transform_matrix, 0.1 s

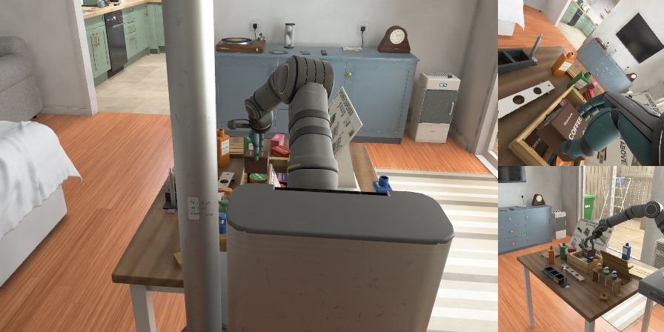R 627 128 176, 0 -1 -100, 100 0 0, 47, tips 13 7 105, 18 67 105, 3 67 105. Base. Camera -500 57 692, 89 8 -44, 9 -100 1
matrix: -0.002 1.000 0.003 0.627 1.000 0.002 -0.008 0.128 -0.008 0.003 -1.000 0.176; gripper: 0.047; thumb: 0.013 0.007 0.105; index: 0.018 0.067 0.105; middle: 0.003 0.067 0.105
base: 0.000 0.000 0.000

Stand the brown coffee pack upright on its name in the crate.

matrix: -0.003 1.000 0.005 0.627 1.000 0.003 -0.007 0.128 -0.007 0.005 -1.000 0.146; gripper: 0.032; thumb: 0.013 0.015 0.104; index: 0.017 0.062 0.105; middle: 0.003 0.063 0.105
